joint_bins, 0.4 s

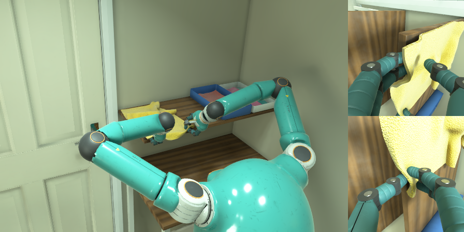R joints 124 56 -91 122 71 -75 99, 486 -62 343, 71 3 -71, 71 -1 71, 5, tips 0 -6 146, 12 9 148, -12 23 144. L joints 112 71 -81 128 -112 70 87, 488 119 345, 70 -15 -69, 70 -1 71, 21, tips 0 37 145, 12 -2 146, -12 -1 146. Torso joints 484. Base. Camera -592 653 1069, 77 -45 -46, -49 -87 4

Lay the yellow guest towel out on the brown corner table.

128 128 128 128 128 128 128 0 128 132 126 128 124 126 128 125 127 128 128 128 128 128 128 128 23 128 124 129 128 128 130 128 127 130 128 128 128 128
